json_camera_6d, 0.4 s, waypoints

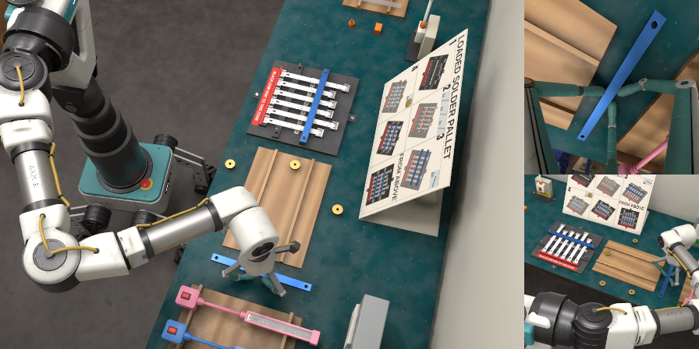R -4 249 1307, 4 46 89, -32 85 -43, 22, tips 0 -19 166, 14 9 166, -14 9 166. Base. Camera 1253, -4 -46 -89
{"arm": {"position": [-0.004, 0.249, 1.307], "rotation": [0.946, 0.272, -0.179, -0.323, 0.845, -0.425], "gripper": 0.022, "thumb": [0.000, -0.019, 0.166], "index": [0.014, 0.009, 0.166], "middle": [-0.014, 0.009, 0.166]}, "base": [0.000, 0.000, 0.000]}

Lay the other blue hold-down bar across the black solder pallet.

{"arm": {"position": [-0.005, 0.250, 1.307], "rotation": [0.945, 0.271, -0.183, -0.325, 0.848, -0.419], "gripper": 0.004, "thumb": [0.000, -0.011, 0.162], "index": [0.008, 0.004, 0.163], "middle": [-0.009, 0.003, 0.163]}, "base": [0.000, 0.000, 0.000]}
